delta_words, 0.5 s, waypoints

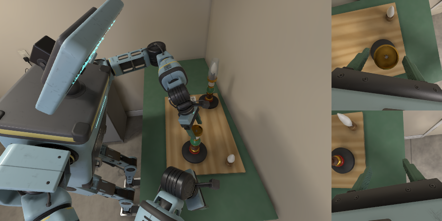R 77 644 165, 40 91 9, 20 1 -98, 76. L 92 608 427, 35 92 -17, -42 0 -91, 82. Base. Camera 1598, -6 74 67, 100 8 0

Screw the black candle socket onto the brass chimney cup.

R right 0 L left 31 up 38 away 29 tipnear 1 ccw 4 tipleft 1 close 3
